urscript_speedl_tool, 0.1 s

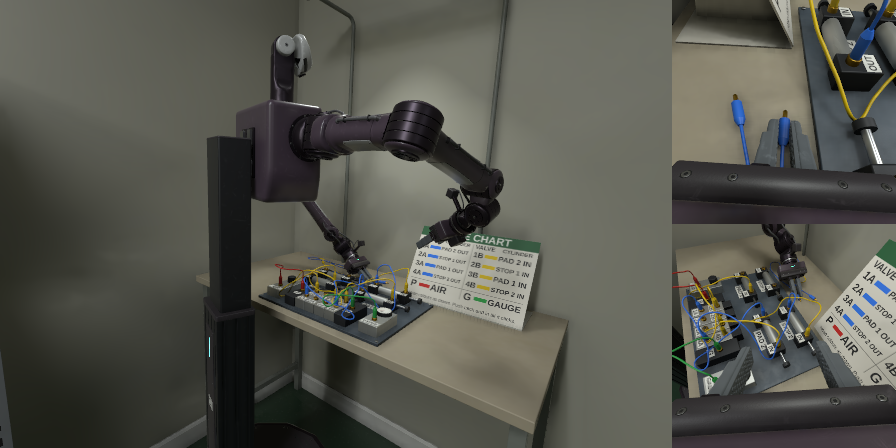R 290 209 989, -36 56 75, 87 -10 49, 70. L 165 474 1385, 59 59 -55, -68 0 -73, 12. Base. Camera 1339, 1 16 99, 100 -4 0

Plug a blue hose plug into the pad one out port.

speedl(in_tool([-0.001, 0.003, 0.001, 0.00, 0.00, 0.00]), a=5) # right
rq_move(94) # right
speedl(in_tool([0.056, -0.003, -0.040, 0.00, 0.00, 0.00]), a=5) # left
rq_move(255) # left
set_base([0.000, 0.000, 0.00])
